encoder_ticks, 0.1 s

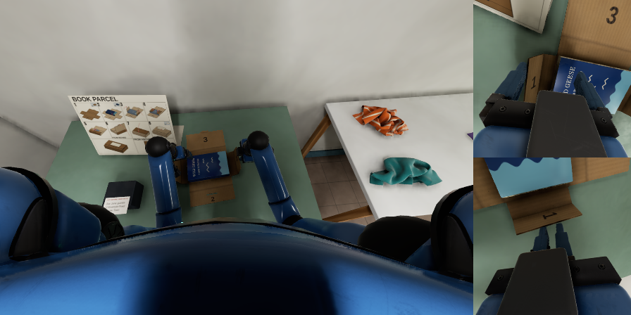R joints -25 5 111 6 -98 -75, 468 -9 73, 23 22 -95, 95 18 27, 16. L joints 12 -5 124 3 -102 4, 440 280 80, 30 1 -95, 24 -97 7, 88. Torso joints 672. Base. Camera 94 2 778, 46 2 -89, 4 -100 0
1764,2108,3311,2117,928,1192,16,2184,1991,3460,2084,887,2090,88,672,0,0,2048

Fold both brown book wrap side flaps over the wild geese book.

1748,2115,3310,2193,948,1243,16,2095,2005,3473,2061,866,2164,94,672,0,0,2048
